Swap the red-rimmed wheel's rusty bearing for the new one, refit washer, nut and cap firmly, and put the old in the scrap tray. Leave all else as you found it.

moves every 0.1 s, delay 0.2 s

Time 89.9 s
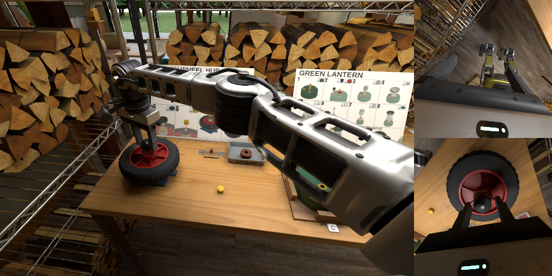C537 R454590359500600500406500533052e514535319 L427544256500600500592500540110e398482191 E476537

R500500500500443500500
R500500500500443500500
R500500500500444500500
R500500500500444501500
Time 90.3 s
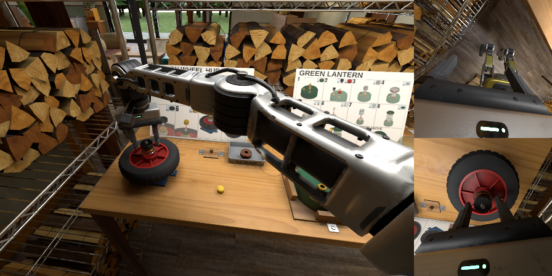C537 R454590359500600500408500461052e514535319 L427544256500600500592500540110e398482191 E476537

R500500500500443501500
R500500500500443500500
R500500500501444500500
R500500500500444500500
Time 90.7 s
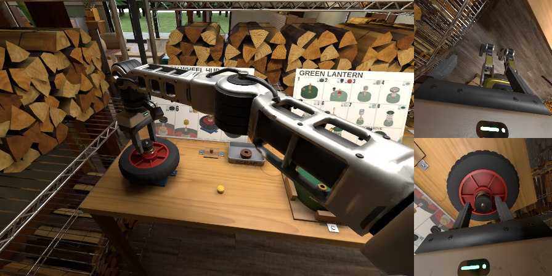C537 R454590359500600500477500403052e514535319 L427544256500600500592500540110e398482191 E476537

R500499500500444500500
R500500500500443500500
R500500500500443500500
R500500500500444500500
